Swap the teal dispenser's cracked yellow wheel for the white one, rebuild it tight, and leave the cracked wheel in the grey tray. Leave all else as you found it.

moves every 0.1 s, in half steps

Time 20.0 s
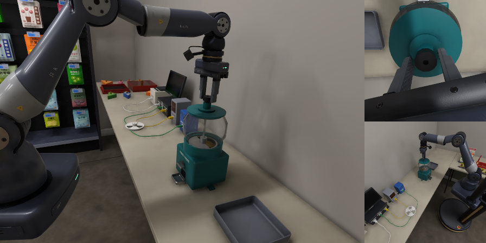C523 R526551420500600500438500579042e450487384

R496498497500454500484
R498498498500408500500
R498498498500390500500
R498498498502390500500
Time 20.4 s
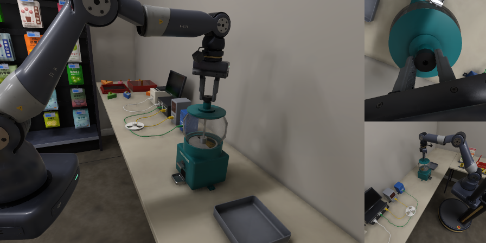C523 R526551420500600499403500526032e450487384

R498498498502390500500
R498498498502388500493
R498498498502390500504
R498498498502390500500
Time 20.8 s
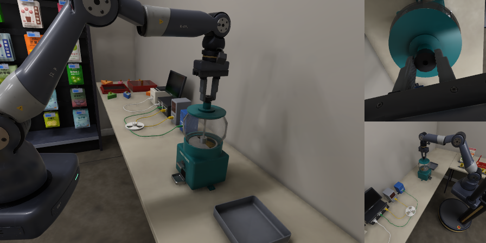C523 R526551420500600499416500445032e450487384

R496496497502390500500
R496496497502390500500
R496496497502388500500
R496496497502388500500
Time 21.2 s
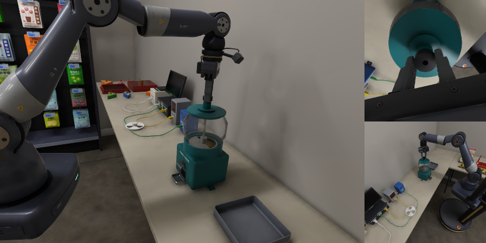C523 R527551420500600499484499401032e450487384

R496496497502390500500
R496496497502390500500
R497496495502390500500
R497496495502390500500
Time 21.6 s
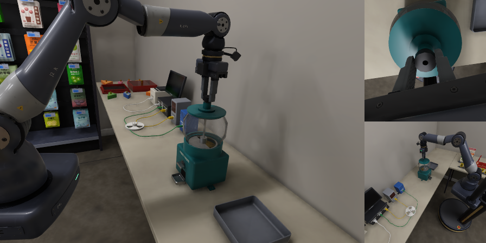C523 R526551420501600499562499421032e450486384

R497496495502388500500
R497496495502388500500
R497496495502390500500
R497496495500390500500
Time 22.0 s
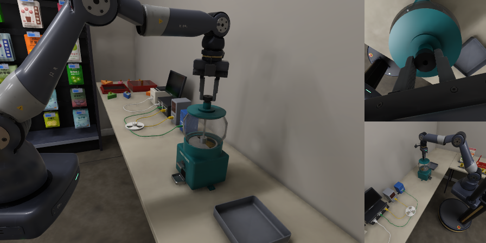C523 R526551420501600500600499493032e449486384

R497496495500388500500
R497496495500390502500
R499496496500390500500
R499496496500390500500
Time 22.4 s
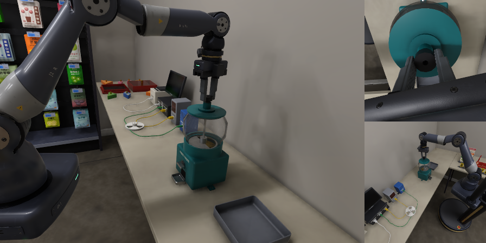C523 R526551420501600500572500569032e449486384

R499494496500388500500
R499494496500388500500
R499494496500390500500
R499494496500398500500
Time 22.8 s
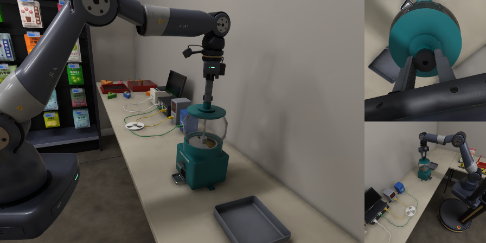C523 R526551420500600500498500600032e449486384

R499494496500434500500
hold
hold
hold
R498498498500500500500
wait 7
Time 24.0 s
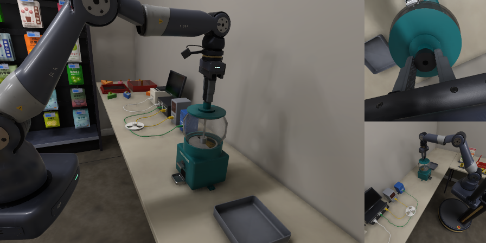C523 R526551420500600500479500598032e450486384

R498496498500546500510
R499496496500592500500
R499494496500610500500
R498498498500612502500
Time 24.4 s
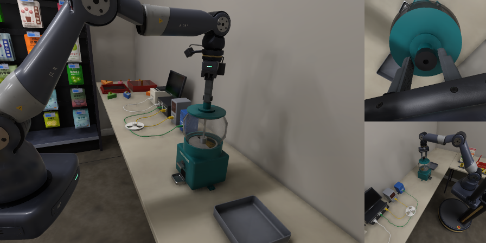C523 R526551420500600500532500595042e449486384

R498498498500612502500
R498500498500610500500
R496498497498612500500
R496498497500610500500
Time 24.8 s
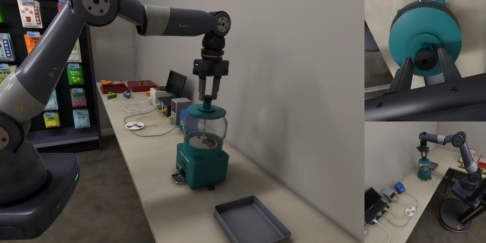C523 R526551420500600500592500540042e450486384

R498498498500610500500
R498498498500610500500
R498500498500610500500
R498498498500610500500
